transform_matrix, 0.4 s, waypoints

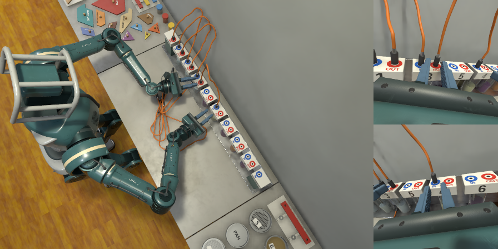R 591 -229 152, 97 21 -13, 21 -98 -1, 23. L 613 -53 155, 96 -26 -4, -26 -97 1, 23. Base. Camera 249 -540 1429, 17 23 -96, 88 -48 4
right matrix: 0.128 0.210 0.969 0.591 0.022 -0.978 0.209 -0.229 0.992 -0.006 -0.130 0.152; gripper: 0.023
left matrix: 0.039 -0.260 0.965 0.613 0.000 -0.966 -0.260 -0.053 0.999 0.010 -0.038 0.155; gripper: 0.023
base: 0.000 0.000 0.000

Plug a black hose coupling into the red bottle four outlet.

right matrix: 0.525 0.020 0.851 0.510 0.036 -0.999 0.001 -0.255 0.851 0.030 -0.525 0.135; gripper: 0.028
left matrix: 0.094 -0.502 0.860 0.563 -0.079 -0.864 -0.497 -0.009 0.992 -0.021 -0.121 0.177; gripper: 0.030
